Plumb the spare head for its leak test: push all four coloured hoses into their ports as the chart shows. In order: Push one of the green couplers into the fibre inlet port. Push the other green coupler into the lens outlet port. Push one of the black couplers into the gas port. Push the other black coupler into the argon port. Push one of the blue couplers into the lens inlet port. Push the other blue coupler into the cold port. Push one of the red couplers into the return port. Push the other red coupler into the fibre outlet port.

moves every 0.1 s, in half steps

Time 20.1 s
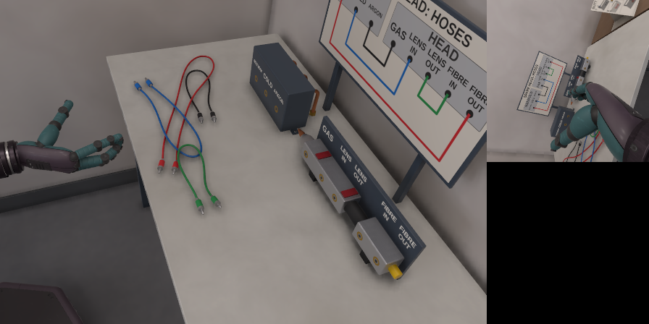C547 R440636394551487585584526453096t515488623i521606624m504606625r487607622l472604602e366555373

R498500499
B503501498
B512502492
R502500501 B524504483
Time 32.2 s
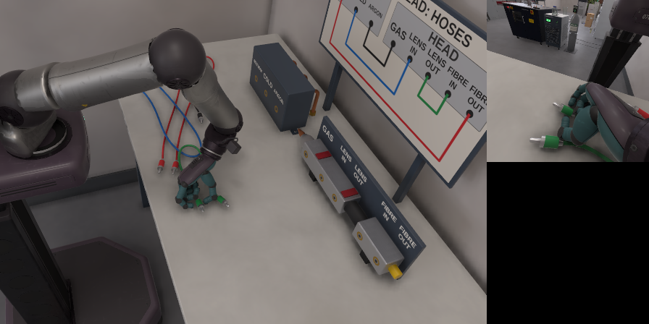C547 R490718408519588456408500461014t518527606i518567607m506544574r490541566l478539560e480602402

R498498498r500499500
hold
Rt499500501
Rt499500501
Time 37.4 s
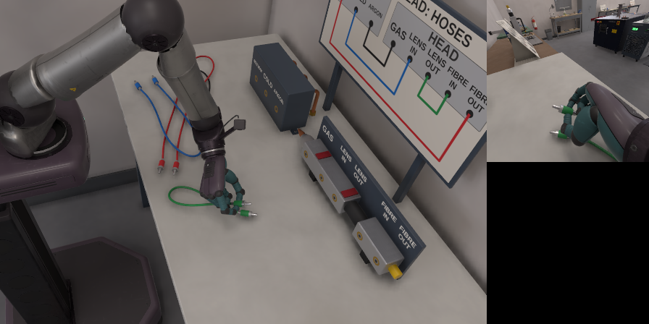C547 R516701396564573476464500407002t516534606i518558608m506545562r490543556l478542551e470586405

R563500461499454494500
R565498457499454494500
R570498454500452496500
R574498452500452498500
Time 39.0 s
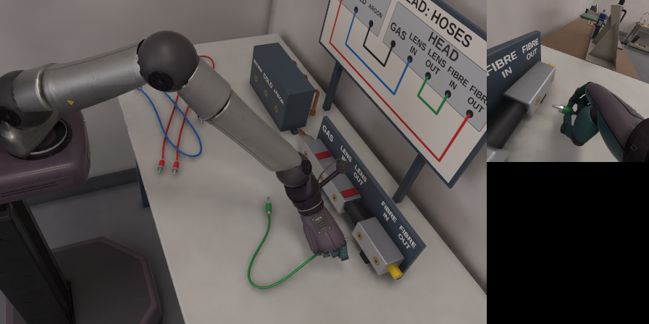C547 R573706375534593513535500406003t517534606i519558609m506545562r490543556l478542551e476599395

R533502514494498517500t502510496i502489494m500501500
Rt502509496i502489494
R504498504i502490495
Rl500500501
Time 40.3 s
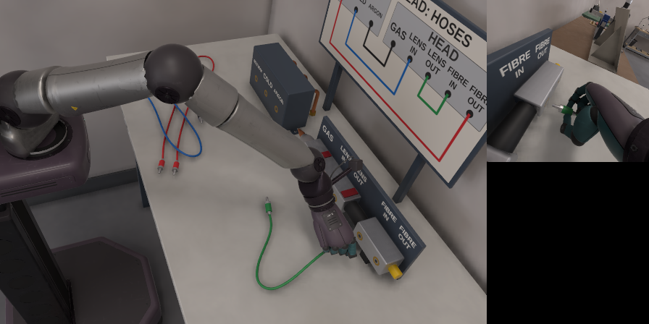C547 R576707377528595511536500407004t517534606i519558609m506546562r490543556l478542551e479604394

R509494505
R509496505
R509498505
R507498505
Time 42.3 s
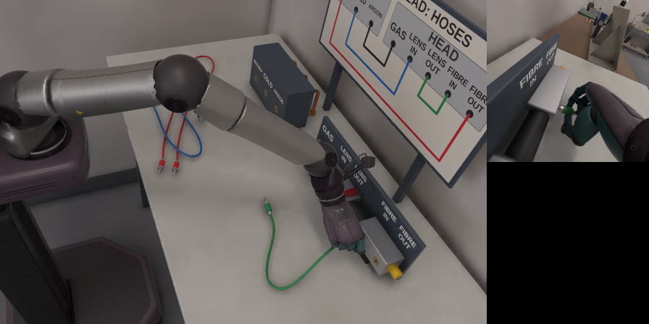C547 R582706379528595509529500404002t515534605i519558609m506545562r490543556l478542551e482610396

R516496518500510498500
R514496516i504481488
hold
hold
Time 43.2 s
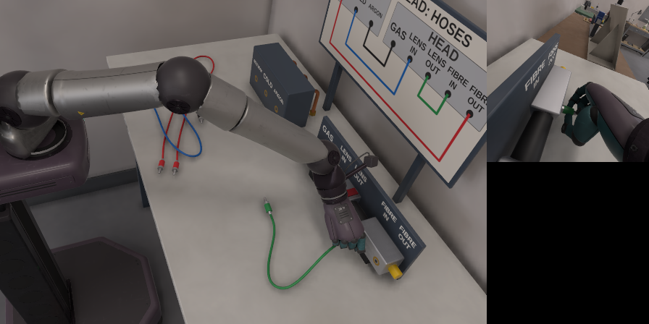C547 R583706380529595509529501404002t516535605i518558609m506545562r490543556l478542551e482611396

R487494490500478500500
R489494493500486500500
hold
hold
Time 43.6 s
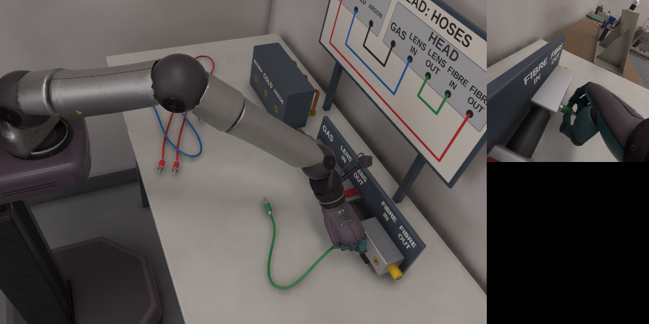C547 R582706380528595512538501408003t518534606i518558609m506545562r490543556l478542551e481608393

hold
R494498497t501509496i502490495
R496498498t499500500i500499500
Rt500498500i500502500
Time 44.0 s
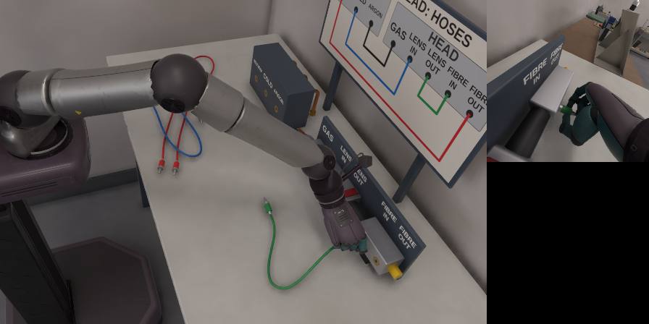C547 R582706380528595512538501408004t518533607i518559610m506545562r490543556l478542551e481608393

R498500500t500496499i499504499
Rt499494497i499510498m500499503r500499502l500499501
Rt499492499m500499507r500496504l501497503
Rt499496501i499505499m500499508r500499505l500499504
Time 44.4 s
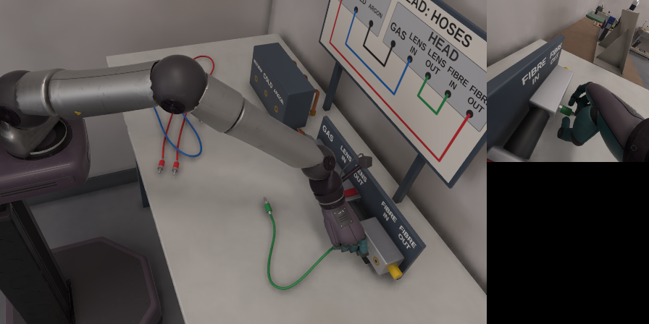C547 R582706379528595512538501408016t518525605i517569608m506544567r490541559l478540553e481609393

Rt500500502i499500500m500500506r500499503l500499503
Ri500499500m500500505r500500502l500501504
Rr500500502l501499504
Rt499501500r500500502l501499504
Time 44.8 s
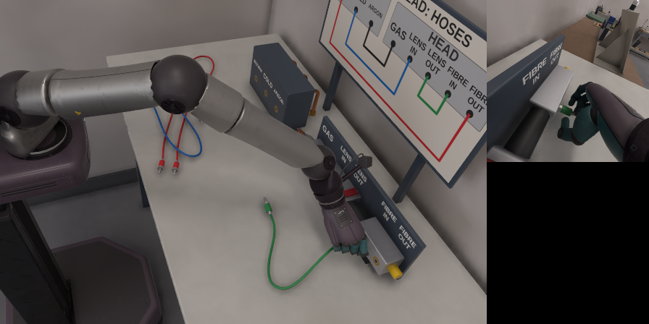C547 R582706379528595512538501408015t518526607i517568608m506543574r490541562l479539558e481609393

R496494500r500500502
R487476494r500500502
R471456491500498498500r500500502
R448436494500486496500r500500502
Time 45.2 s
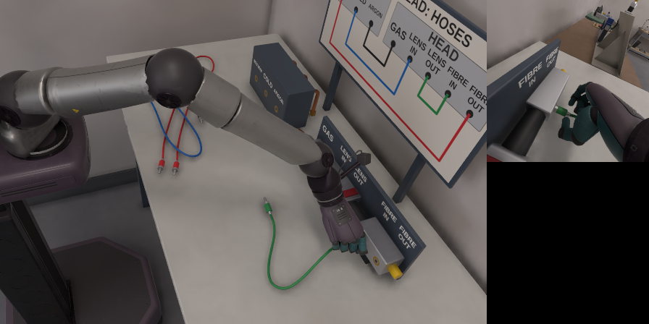C547 R579702378528595512539500408014t517527607i517568608m506543574r490541565l479539559e479605392

R430428500503470492500e437394485
R418438515507452489500
R417456525510442487500
R426476530512442487500
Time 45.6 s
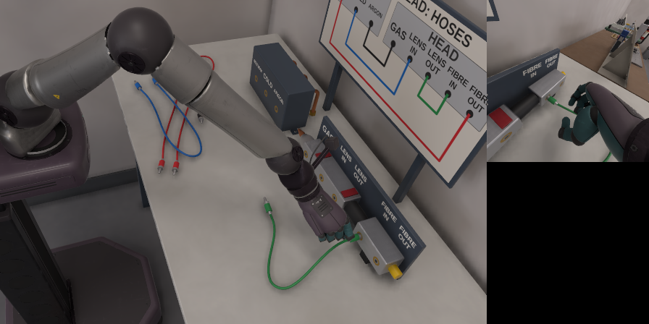C547 R566692381530592524563500423014t517527607i517568608m506543574r490541566l479539560e467587390

R437490527511450491500e455462469
R445498526511456493500e452488422
R443502524511454493500e440512370
R435506527513444491500e427536343
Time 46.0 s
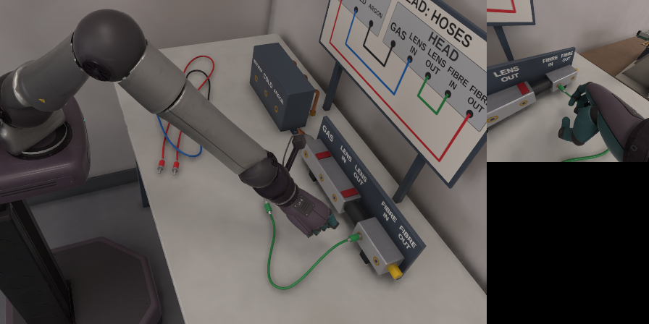C547 R556692386525589538583501444014t517527607i517568608m506543574r490541566l479539560e459583379

R430512532517434490500e425554345
R428518534519430490500e435566366
R432526534521428490500
R434536533521428494500
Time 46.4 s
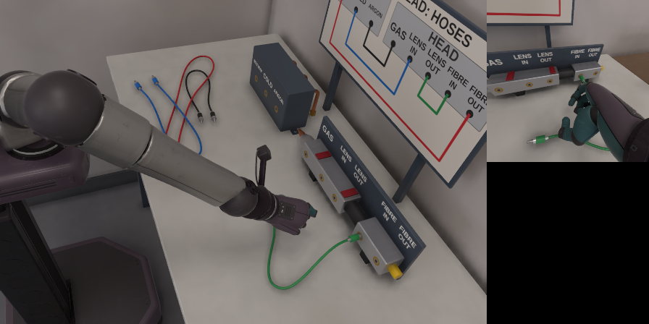C547 R543696393509583554599501483014t517527607i517568608m506543574r490541566l479539560e448593355

R444546532521432496500
R458552529520436498500
R473552525516444500500
R486548521514454502500
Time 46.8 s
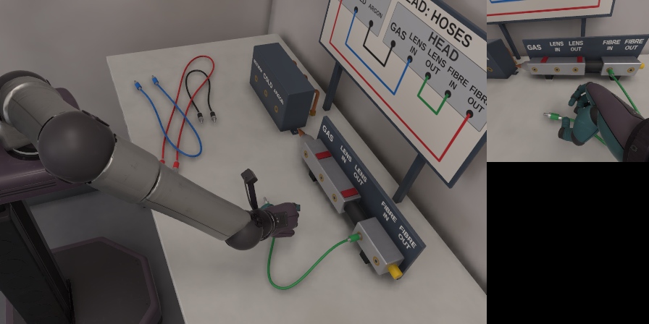C547 R535704398487577563598500521014t517527607i517568608m506543574r490541566l479539560e451605349

R492536513508470501500
R495520507504484500500
R498506502502494500500
hold
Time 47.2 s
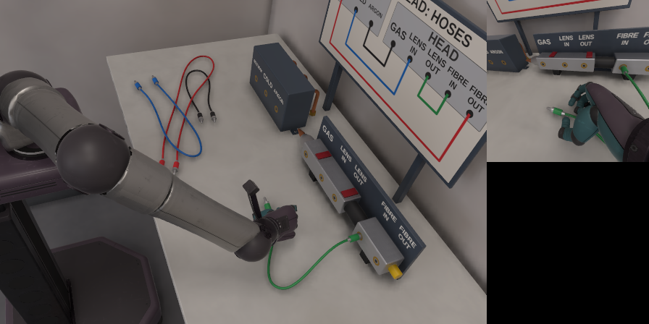C547 R534708399480575563595500531014t517527607i517568608m506543574r490541566l479539560e455611350

hold
hold
R499502510494500497500
R498504518486500496500
R499508528479498494500
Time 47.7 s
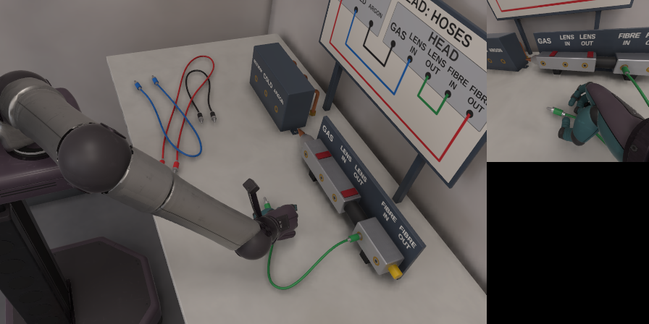C547 R535709400480577561595500531014t517527607i517568608m506543574r490541566l479539560e456610350

R498514532475498493500
R498524534475498491500
R498532532479500494500
R497534524487500494500
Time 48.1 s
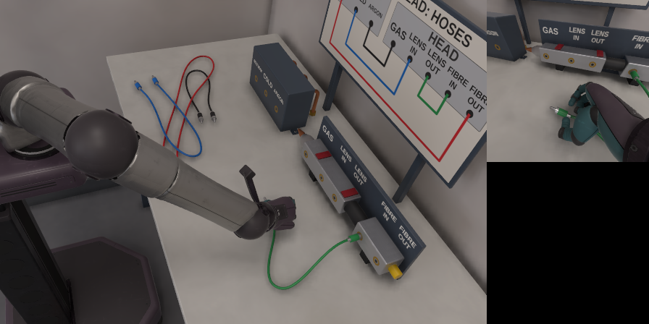C547 R535713405483585549595500532014t517527607i517568608m506543574r490541566l479539560e458608354

R496530518
R495520509
hold
hold
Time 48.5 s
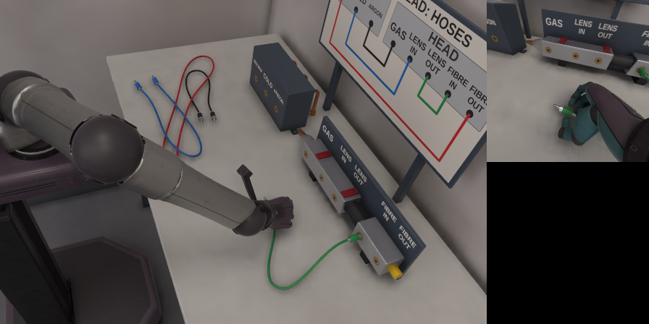C547 R535717407484587547595500532014t517527607i517568608m506543574r490541566l479539560e459610354

hold
R498500500t501505500i501495500
R498502500
Ri500495500
R498502500i500495500
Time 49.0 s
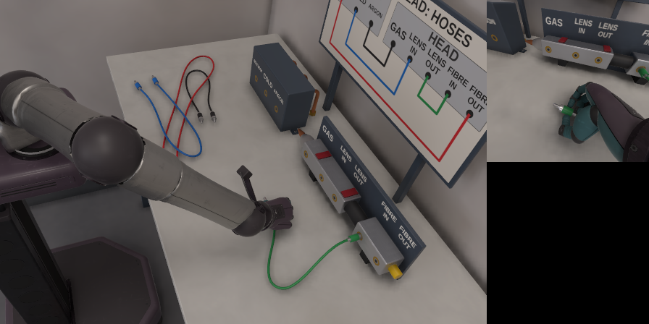C547 R535718407484587547595500532007t518531607i518563608m506543574r490541566l479539560e459610354

Ri501495500
Rt500502500i501495500
Rt499501499i500497499
Rt500508496i501492495m500500498r500500498l500501498
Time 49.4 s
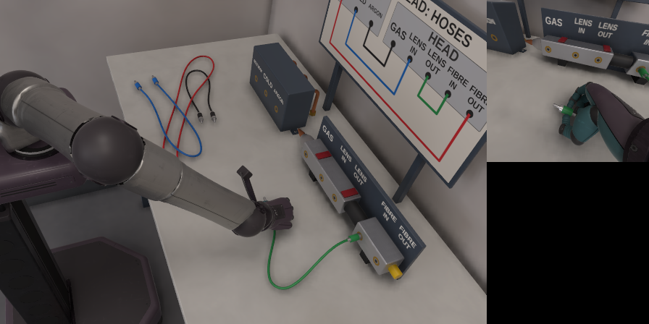C547 R535718407484587547595500532005t518532607i518559608m507543574r490541566l479539560e459611354

Rt501514493i503487492m500500497r500500497l501500497
Rt501513494m500500497r500500497l501500497
Rt501508497i499492496m500500497r500500497l501500497
Rt500506498i493495498m500500497r500500497
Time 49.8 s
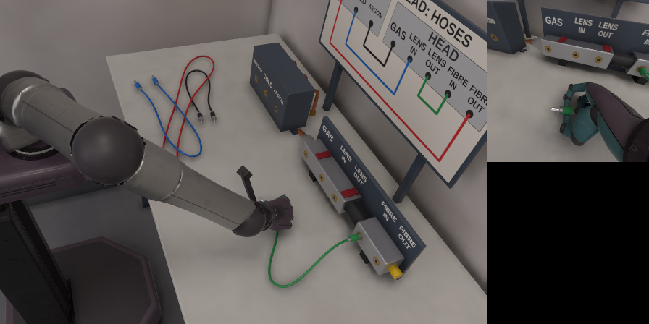C547 R535718407484587547595500532002t517533606i525557607m507543570r490541562l479539556e459611354

Rm500500497r500500497l500500498
Rt501507497i500492496m500500497r500500497l500500498
R498496502t501508496i502490495m500500497l500501498
R496490502t501510495i502489494m500500497r500501497l500501498
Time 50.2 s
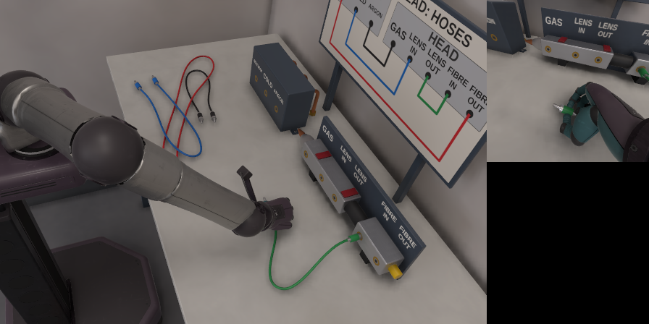C547 R535718407484587547595500532003t518534606i519559608m507544566r490540559l479540553e459611354

R496478504t501507497i501492496m500500497l500501498
R495466506t501506497m500501498
R497470506r499501499l500501499
Rm500501499
